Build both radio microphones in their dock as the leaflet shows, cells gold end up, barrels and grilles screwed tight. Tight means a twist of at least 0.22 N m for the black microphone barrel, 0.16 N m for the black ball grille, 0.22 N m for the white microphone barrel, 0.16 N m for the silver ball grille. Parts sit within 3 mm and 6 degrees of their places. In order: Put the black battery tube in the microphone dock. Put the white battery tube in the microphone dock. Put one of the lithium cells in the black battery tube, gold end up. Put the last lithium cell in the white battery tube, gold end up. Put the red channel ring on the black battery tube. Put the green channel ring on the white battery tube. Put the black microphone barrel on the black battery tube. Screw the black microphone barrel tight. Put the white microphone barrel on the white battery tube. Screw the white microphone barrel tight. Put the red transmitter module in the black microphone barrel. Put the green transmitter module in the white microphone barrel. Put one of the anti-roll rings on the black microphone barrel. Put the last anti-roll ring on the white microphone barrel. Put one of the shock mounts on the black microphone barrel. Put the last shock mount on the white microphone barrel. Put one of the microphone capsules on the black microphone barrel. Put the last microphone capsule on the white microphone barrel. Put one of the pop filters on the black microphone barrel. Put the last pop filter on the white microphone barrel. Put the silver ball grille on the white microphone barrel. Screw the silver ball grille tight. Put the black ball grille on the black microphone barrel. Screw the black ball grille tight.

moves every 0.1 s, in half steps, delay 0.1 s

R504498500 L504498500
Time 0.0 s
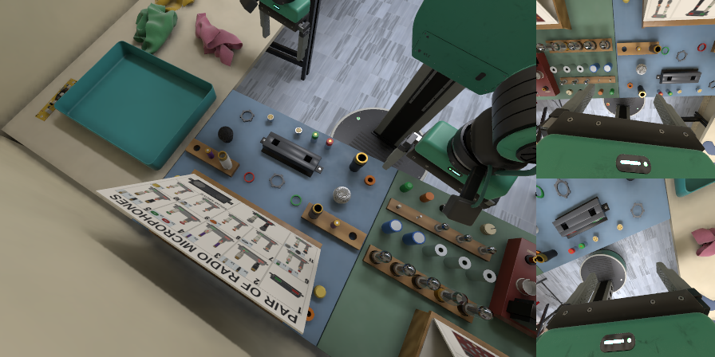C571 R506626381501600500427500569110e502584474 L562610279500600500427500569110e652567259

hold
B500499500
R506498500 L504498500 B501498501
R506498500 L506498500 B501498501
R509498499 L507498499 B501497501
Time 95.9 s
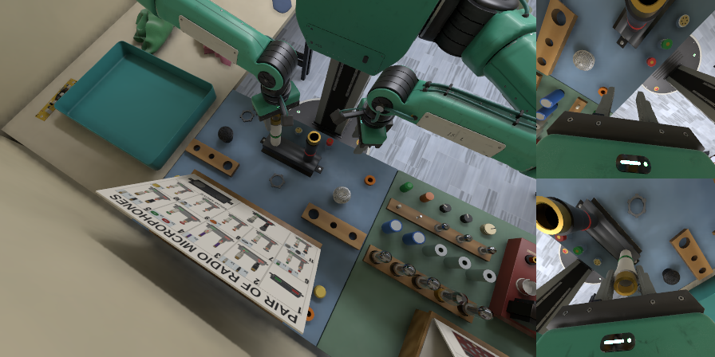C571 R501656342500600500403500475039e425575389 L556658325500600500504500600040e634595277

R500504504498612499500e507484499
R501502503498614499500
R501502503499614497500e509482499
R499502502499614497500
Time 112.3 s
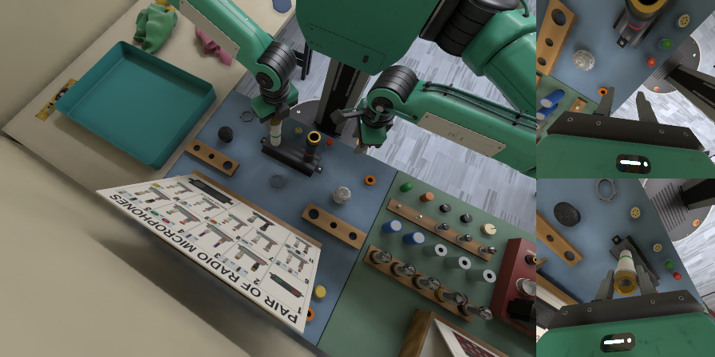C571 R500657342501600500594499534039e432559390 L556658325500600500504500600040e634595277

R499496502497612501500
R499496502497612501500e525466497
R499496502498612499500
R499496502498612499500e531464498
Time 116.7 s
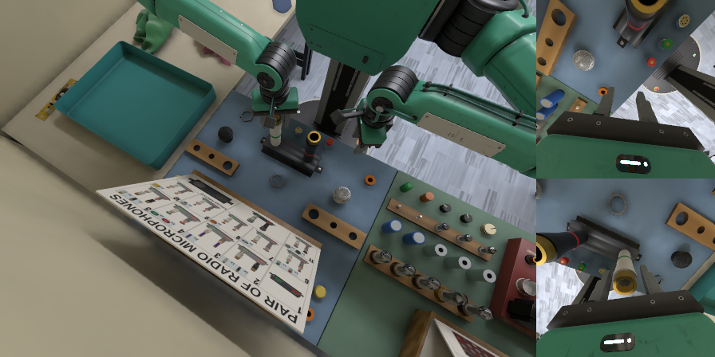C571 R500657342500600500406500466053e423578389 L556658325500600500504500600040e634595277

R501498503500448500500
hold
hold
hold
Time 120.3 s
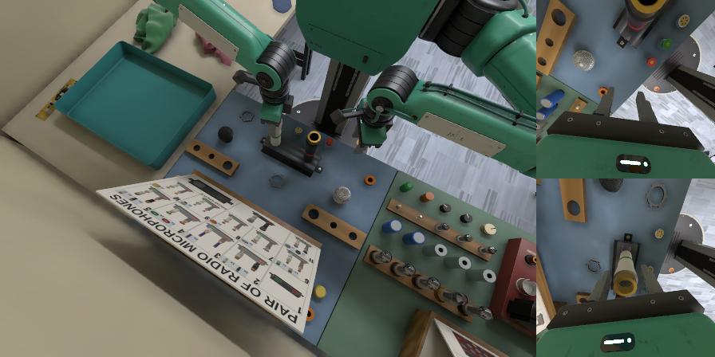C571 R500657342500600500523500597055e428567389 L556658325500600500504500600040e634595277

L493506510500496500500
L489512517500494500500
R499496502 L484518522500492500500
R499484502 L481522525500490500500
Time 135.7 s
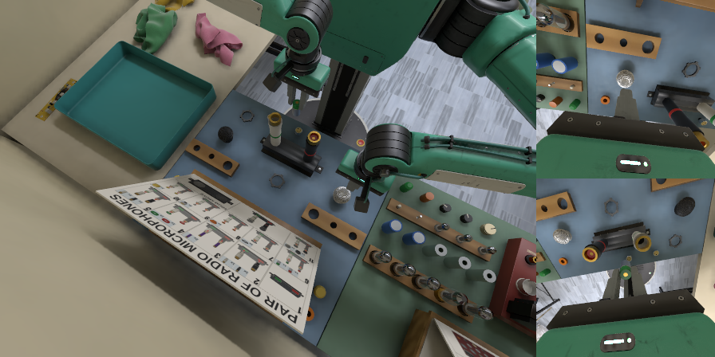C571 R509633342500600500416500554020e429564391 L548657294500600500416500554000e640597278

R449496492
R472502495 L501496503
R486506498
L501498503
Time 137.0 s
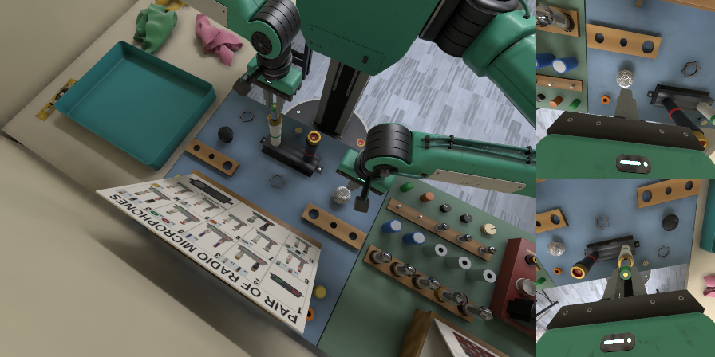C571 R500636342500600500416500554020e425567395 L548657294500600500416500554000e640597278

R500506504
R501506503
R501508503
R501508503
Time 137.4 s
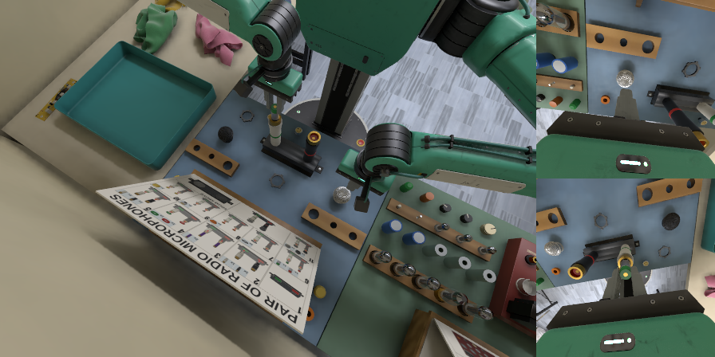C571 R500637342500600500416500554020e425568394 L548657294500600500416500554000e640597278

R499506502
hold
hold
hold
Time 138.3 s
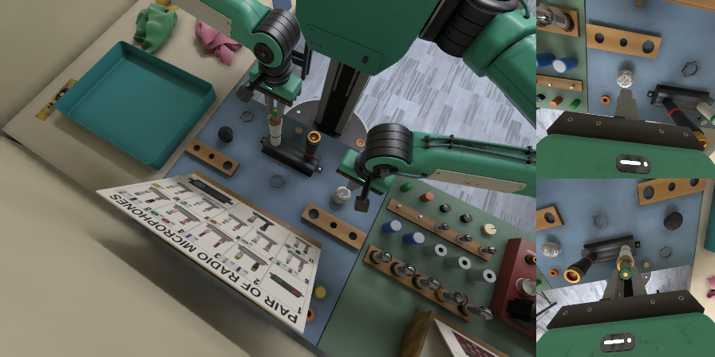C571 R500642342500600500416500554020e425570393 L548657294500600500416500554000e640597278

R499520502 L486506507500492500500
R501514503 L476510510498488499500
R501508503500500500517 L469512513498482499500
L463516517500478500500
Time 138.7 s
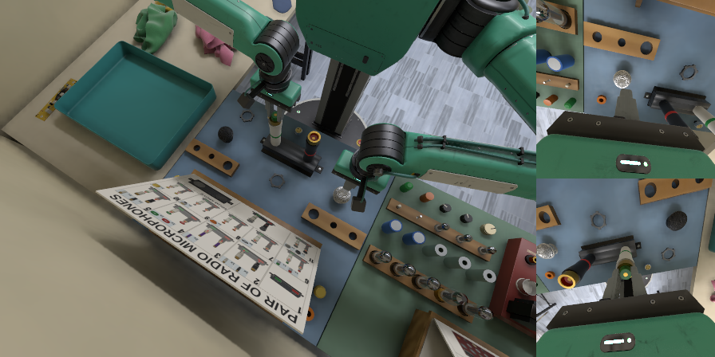C571 R501646342500600500416500554020e425571392 L544659295500600499412501547000e634598276

L461518516500476500500
L461520516499476502500
L460520518499476502500e451508492
L458520517500474500500e451504492
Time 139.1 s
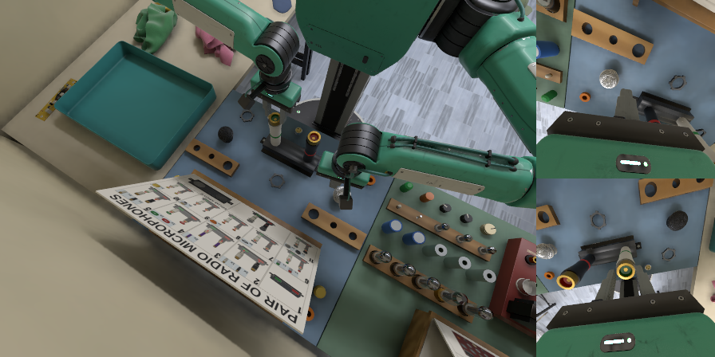C571 R501646342500600500416500554037e425571392 L536664298500600500405500531000e624600274

R498498504 L458518517500474500500
R498490506 L458518517499476502500
R493482510 L459518515499476502500
R482482527 L461520516500474500500
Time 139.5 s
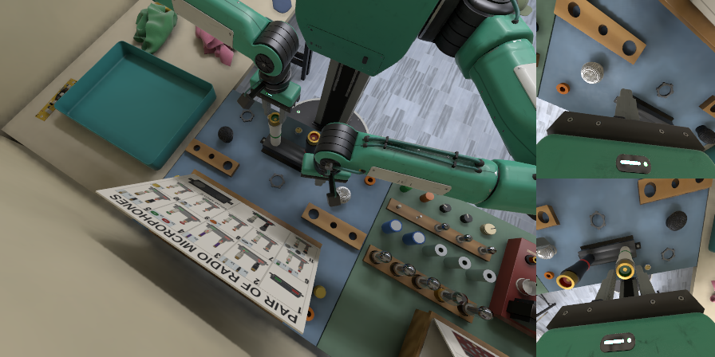C571 R500645342500600500416500554037e424571393 L527668301500600500401500512000e613602273

R467488547501500498463 L458520517500474500500
R451496564e458506578 L457518519499476502500
R441502577e456510594 L458520517499476502500
R440512581e457522601 L461520516500476500500
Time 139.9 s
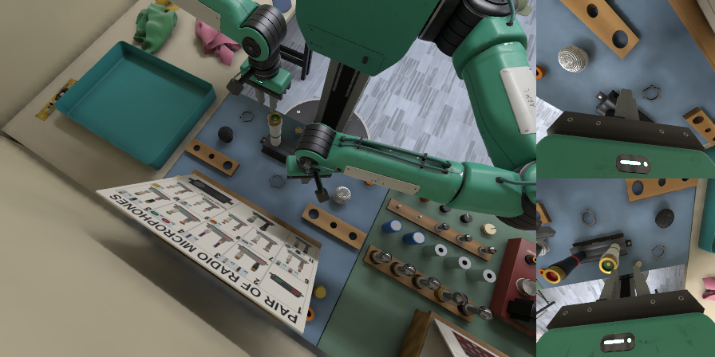C571 R492643353501600500416501554006e416572409 L518673305500600500400500493000e603604273

R443524578 L461520516500476500500
R449542570 L461522514499476502500
R455562559 L461524514499474502500
R469580543e481550546 L461524514500474500500
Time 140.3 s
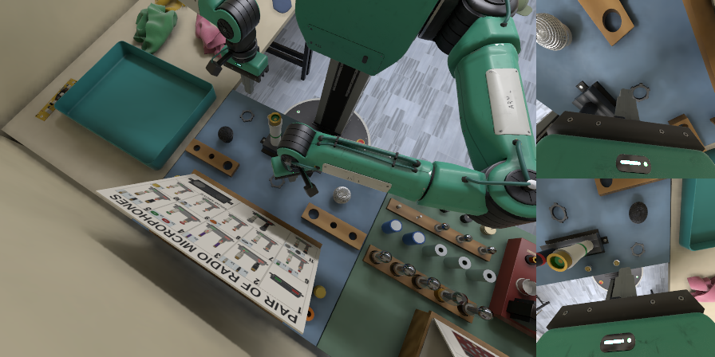C571 R480651369501600500416501554000e409581429 L509678308500600500403500475000e593608275

R479590528e487548521 L464524513500476500500
R491596516e490550498 L472522510499480502500
R497596507e494552482 L479520509499484502500
R501582503499502502500e497544477 L489514506499488502500
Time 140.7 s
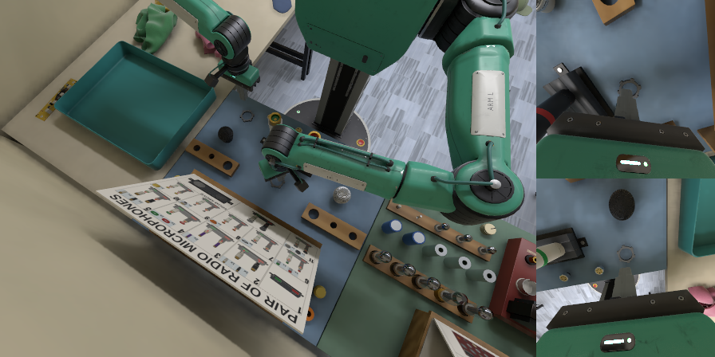C571 R475671374501600500416501554000e406592431 L501683310500600500409500459000e586612276

R502564501 L496510505500492500500
R504544502 L499504502
R504530502
R502516501
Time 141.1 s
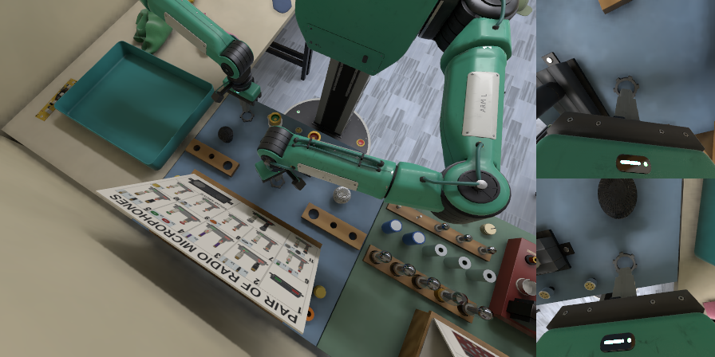C571 R475684374501600500416501555000e406598428 L500685311501600500411500455000e584613277

R502508501
hold
hold
hold
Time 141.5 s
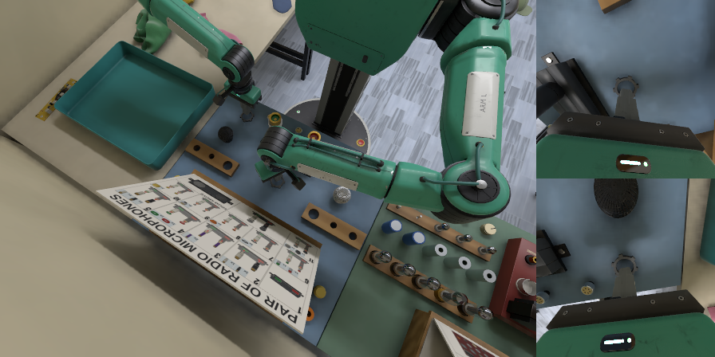C571 R475686374500600500416501555000e406599427 L500685311501600500411500455000e585612277

hold
R503498499
R505498498 L505500498
hold
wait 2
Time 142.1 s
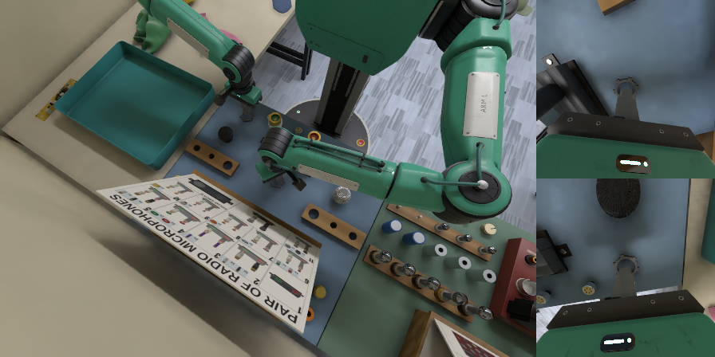C571 R476686374500600500416501555000e406599427 L500685311500600500411500455000e585613277

R502498501 L501506503
L501516503
L500520500
L500516500
L501510503e497504501
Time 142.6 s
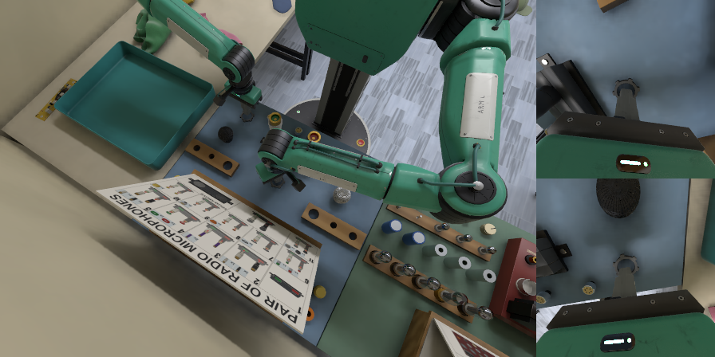C571 R476685373501600500416501555000e406599427 L500689310501600500411500455000e584615277

L503506503e496496500
L502502501e500500500
L502500501500500500515e500502500
hold
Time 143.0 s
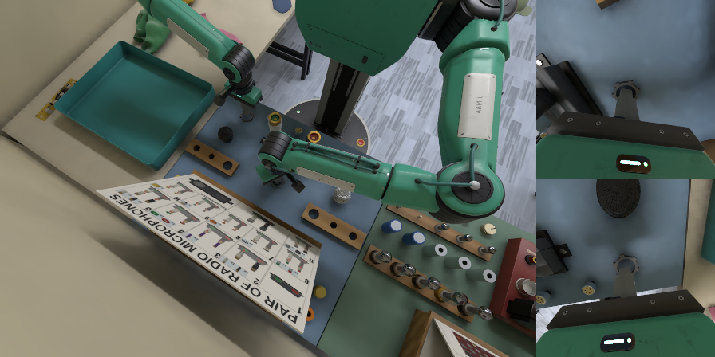C571 R476685374501600500416501555000e406599427 L500690311500600500411500455000e584614277

hold
hold
hold
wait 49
L502482501
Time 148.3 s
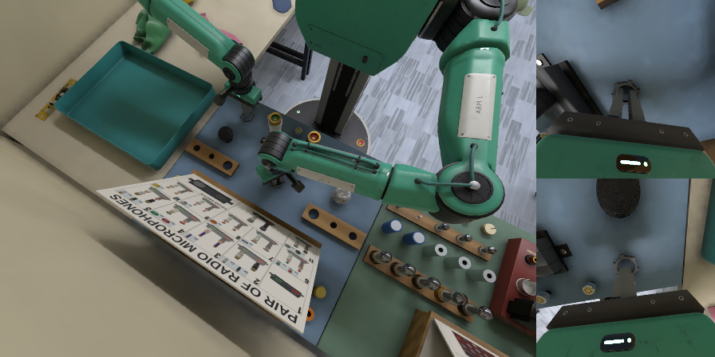C571 R476685374501600500416501555000e406599427 L500690311501600500411500455011e584614277

L502464501500502500500
L502442501499504502500
L502426501499508502500
L504410502500510500500
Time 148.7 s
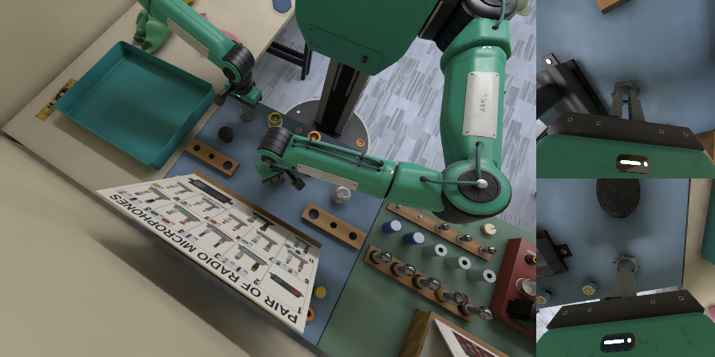C571 R476685373501600500416501555000e406599427 L500681311500600499410500457011e585609276

L504402502501512498500e503450499
L504400502500512500500e506442500
Re501500498 L507400503500512500500
L516402509500512500500
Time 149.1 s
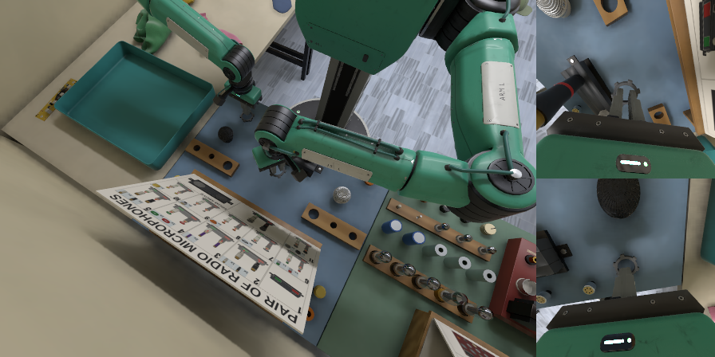C571 R476686374501600500416501555000e406599427 L500661311500600499406499465011e587597276

L524402515500512500500
L546422524501510498500
L566438530501510498500
L580464538502512501500
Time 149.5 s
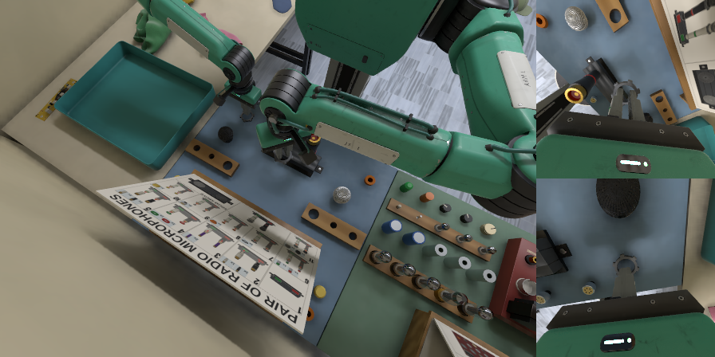C571 R476686374501600500416501555000e406599426 L509641316500600499403500474011e593588276

L584488542502512501500
L572504535500508500500
L550510525501506498500
L527512513501504498500
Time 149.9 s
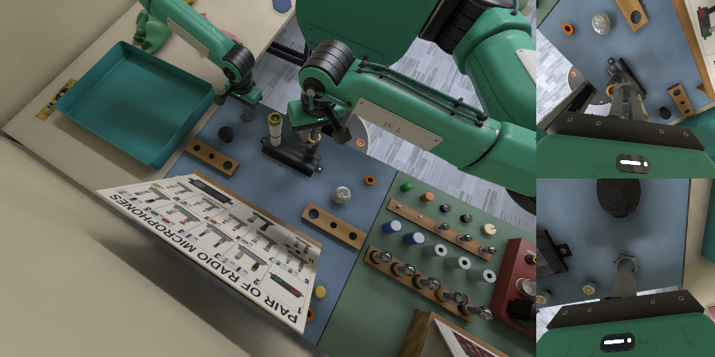C571 R476685374500600500416501555000e406599427 L524640323500600500402499481011e604588275

L512512507
L507508505
hold
L504500502
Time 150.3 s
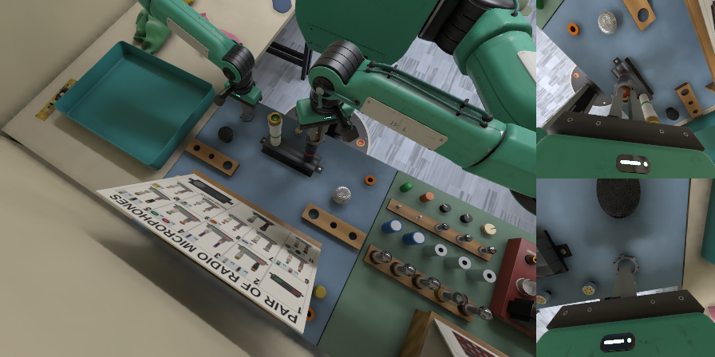C571 R476685373501600500416501555000e406599426 L525642324500600500402500481011e604589275

L502500501500502500500
hold
hold
R500506500 L501502507
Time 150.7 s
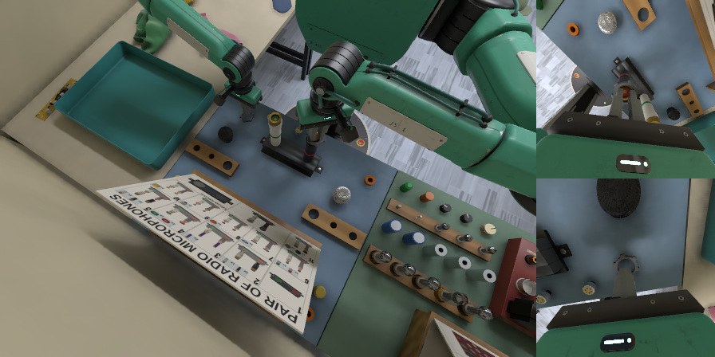C571 R476685373500600500416501555000e406599426 L525642323500600500402500482011e604589275

R498516499 L500508515
R497518501 L500510515500502500500
R497516501 L501510509
R500512500 L502508505
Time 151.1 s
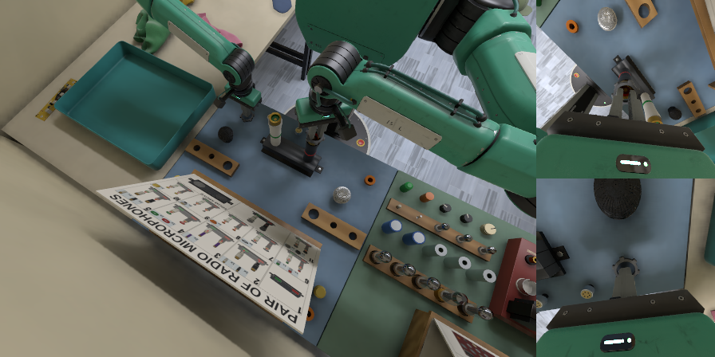C571 R475689373501600500416501555000e406601426 L525644326500600500401500483011e602590275

R502506501 L503506503
L502508501
R502500501500500500515 L502510501
hold
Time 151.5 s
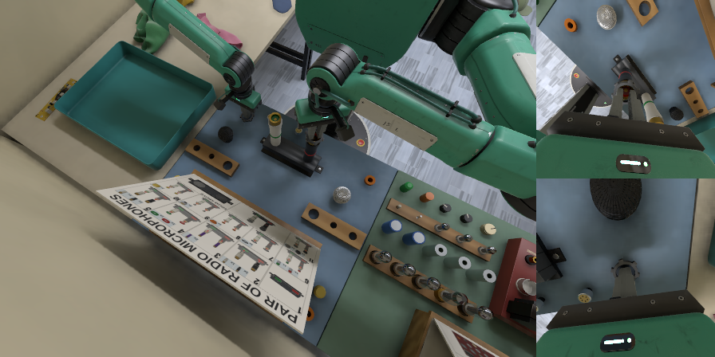C571 R475690373501600500416501555000e406601426 L525646326500600500401500483011e602592275

hold
hold
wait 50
R502482501 L502500501500500500495
R502464501500504500500 L502500501500500500495
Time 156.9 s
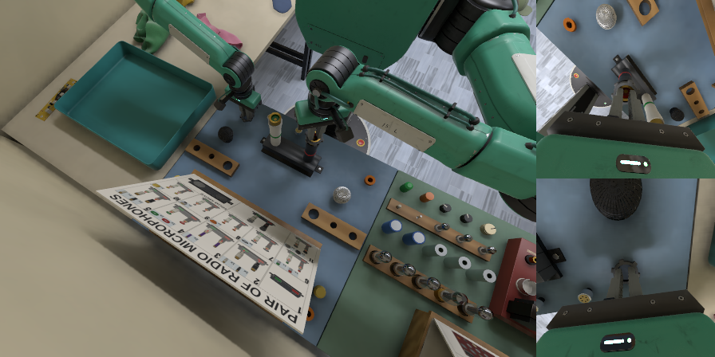C571 R475690373501600500416501555011e406601426 L525647326500600500401500483011e602592274

R502440501500510500500 L504500502500500500495
R502422501500516500500e501456518 L502500501499500502495
R504406500500522500500 L502500501
R507398494500524500500 L502500501500500500500
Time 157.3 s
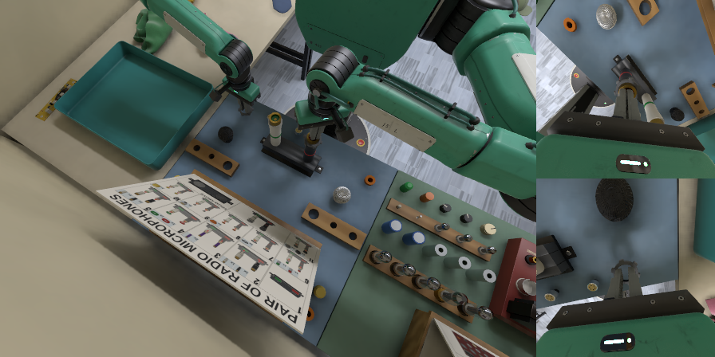C571 R475676373501600500421501562011e406592430 L525646326500600500401500483000e602592274

R513398486500524500500 L502500501
R519400475500524500500e514442482
R532410461502524501500e519438454 L503492497500502500500
R541420448502524501500e524444434 L509484489500506500500
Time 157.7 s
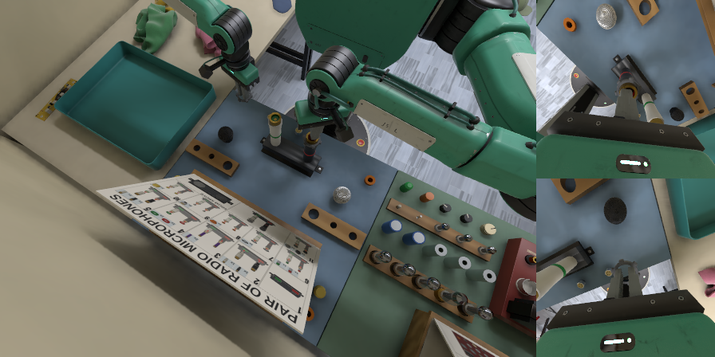C571 R478655369500600499434501575011e409581427 L525646326500600500401500483000e602592275

R550438434500524500500e531450416 L519486465499514502500
R556456424500522500500e539456403 L531494442499522502540
R562470420500522500500e545466399 L540504419500530500540
R559478421498522499500e546476406 L547512405500534500540
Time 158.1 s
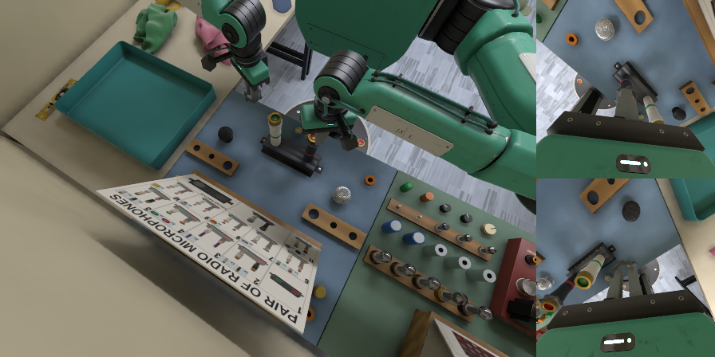C571 R488643355500600501448499585011e417571407 L529644317500600500400500496010e614593274

R549486436498518499500e537484427 L549516399500536500529
R534496456498514499500 L548518401498538499500
R519504475498508499500 L546520402498538499500
R509506489500504500500 L545518399498538499500e562514513
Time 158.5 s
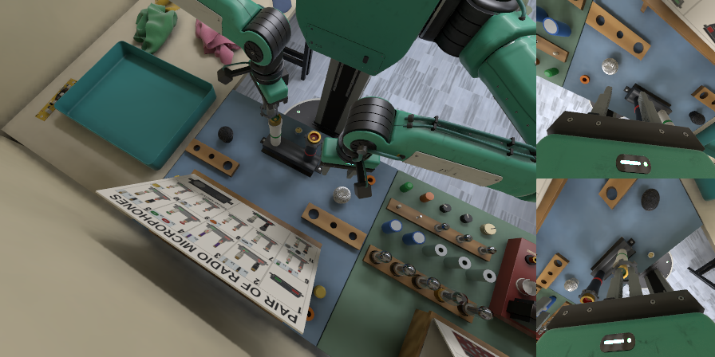C571 R498641342500600500459500591011e424568395 L539648295499600500403499523050e632599276

R503504497500502500500 L541518398498538499500
R501502503 L533518397498540499500
L521522394498540499500
R499500502 L508520393498538499500
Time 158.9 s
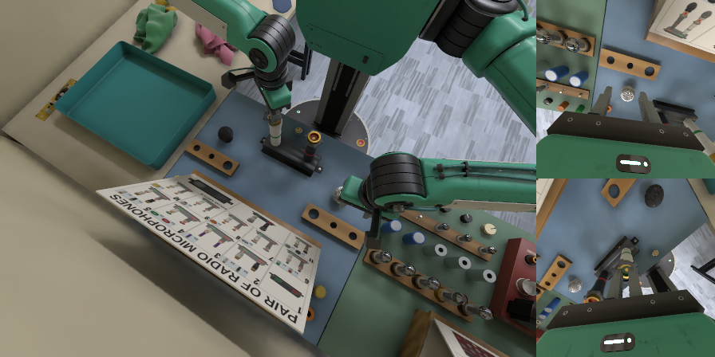C571 R498642341500600500460500592011e424569394 L548653272500600500414500550050e641601278

L496520392498538499500
L482520393498538499500e455502488
L471520394498538499500
R498498504 L461516397497538501500
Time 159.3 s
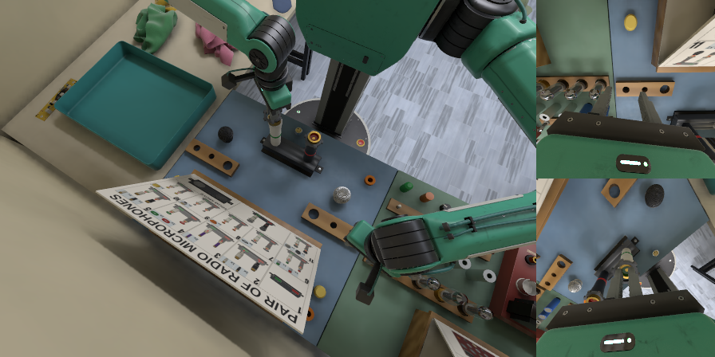C571 R498642341500600500460500592011e425569394 L546658248500600501431500572050e633603276

L451516401497538501500
L445518405498538499500
L435518412498538499500e384508492
L427520421497538501500e374508499
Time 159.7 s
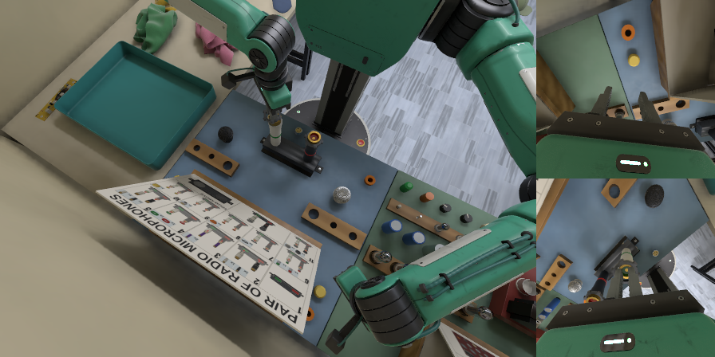C571 R498642341500600500460500592011e424569394 L536663226500600501454499589050e614605273

L423534446498536506500
L429550472501534509500
L450558490501530507500
L472560499500524506500
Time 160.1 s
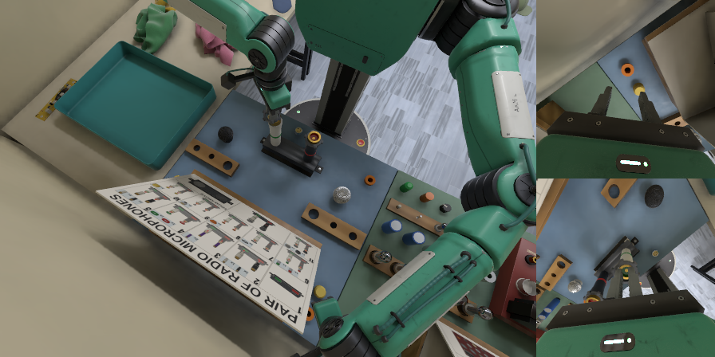C571 R498642341500600500460500592011e424568394 L522672215497600503478497598050e594611275

L488550503498518504500
L495534502498512504500
L497518503499506502500
L498508504
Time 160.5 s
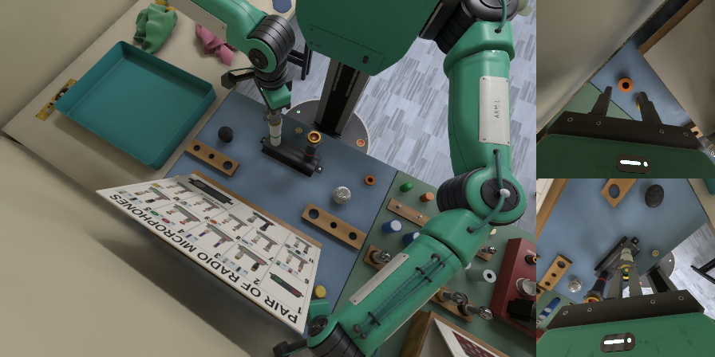C571 R498642341500600500460500592011e424568394 L520682215495600503490496599050e592616275

L498502504500502500500
hold
hold
hold
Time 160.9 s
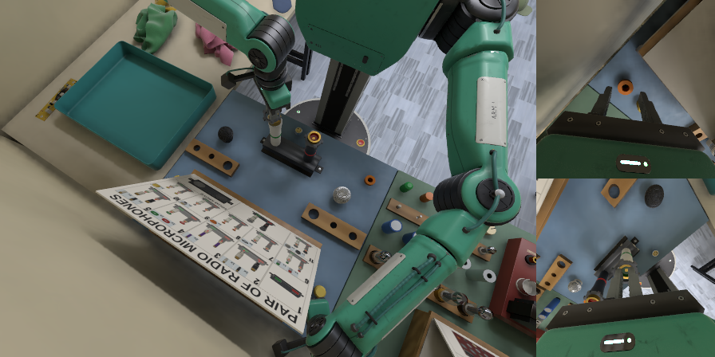C571 R498642341500600500460500592011e424568394 L519683215495600503492496600050e592616276

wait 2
R498500504 L500496504
hold
L500496504
R501498503
hold
L501500503
R508502506 L499514502
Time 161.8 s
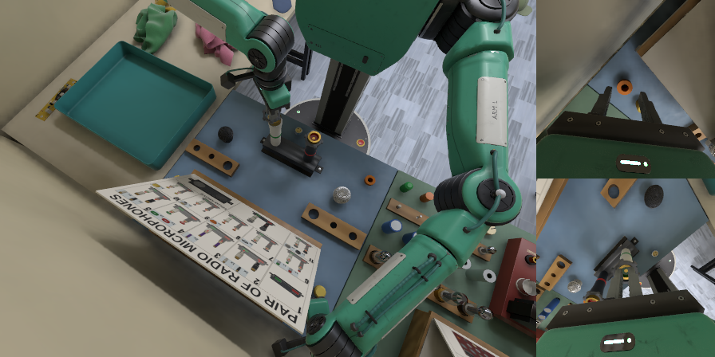C571 R498642341500600500460500592011e424569394 L519682215495600503491496600050e592616276

R515508506 L497530501498500499488
R513510505 L499530502
R507508503 L499518502
R505506504 L499508502
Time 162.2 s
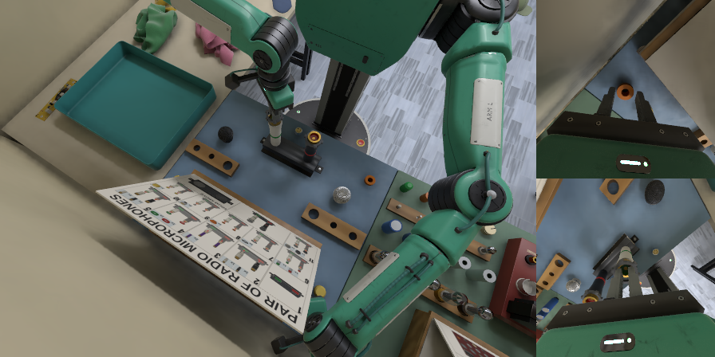C571 R500644342500600500460500592011e425569393 L519688215495600503491497600038e590619276

R503506503 L498504504
R501506503
R499508502
hold
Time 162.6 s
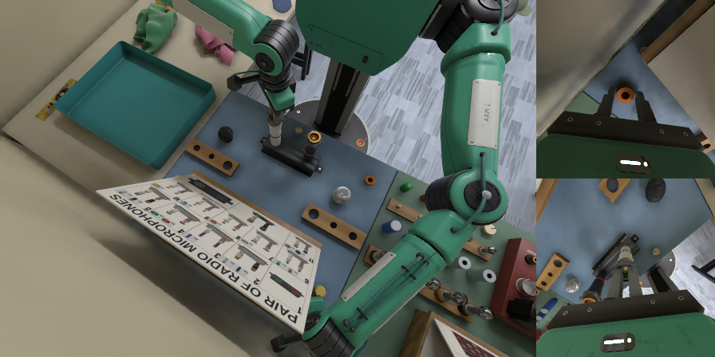C571 R501646342500600500460500592011e425570392 L519689215495600503491497600038e589620276

R501504503
hold
hold
hold
